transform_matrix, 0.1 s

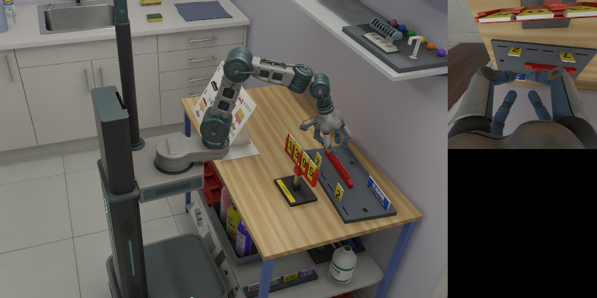R 613 -256 1067, 33 -18 -93, 74 66 14, 42, tips 0 -30 157, 31 0 157, 0 30 157, -30 0 157. Base. Camera -338 -1370 2093, 32 73 -61, 93 -38 4
matrix: -0.590 0.737 0.328 0.613 0.729 0.662 -0.176 -0.256 -0.347 0.135 -0.928 1.067; gripper: 0.042; thumb: 0.000 -0.030 0.157; index: 0.031 0.000 0.157; middle: 0.000 0.030 0.157; ring: -0.030 0.000 0.157
base: 0.000 0.000 0.000

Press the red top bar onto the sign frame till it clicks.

matrix: -0.562 0.733 0.383 0.658 0.736 0.654 -0.173 -0.237 -0.378 0.185 -0.907 1.039; thumb: 0.000 -0.031 0.157; middle: 0.000 0.031 0.157
